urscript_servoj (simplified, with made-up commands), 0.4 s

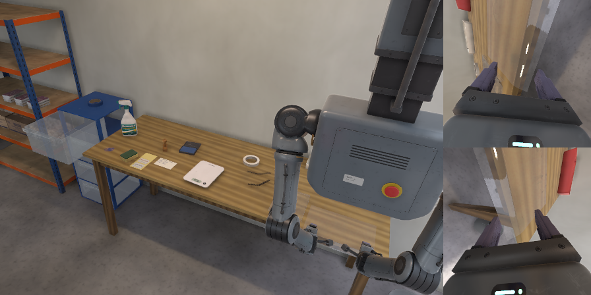R joints -30 -8 -13 73 15 11 87, 295 -119 792, 82 -2 -57, 57 -1 82, 72. L joints -29 -6 -15 73 15 10 87, 298 117 791, 82 -1 -57, -57 1 -82, 80. Torso joints 646. Base. Camera -855 92 1949, 77 34 -54, 42 -91 3
right: servoj([-0.5226, -0.1432, -0.2317, 1.2811, 0.2656, 0.1936, 1.5126])
right: rq_move(60)
left: servoj([-0.5099, -0.1134, -0.2593, 1.2760, 0.2630, 0.1826, 1.5266])
left: rq_move(39)
set_torso([0.646])
set_base([0.000, 0.000, 0.0000])

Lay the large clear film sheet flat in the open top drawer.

right: servoj([-0.5226, -0.1425, -0.2330, 1.2811, 0.2645, 0.1933, 1.5115])
right: rq_move(233)
left: rq_move(204)
set_base([0.000, 0.000, 0.0001])
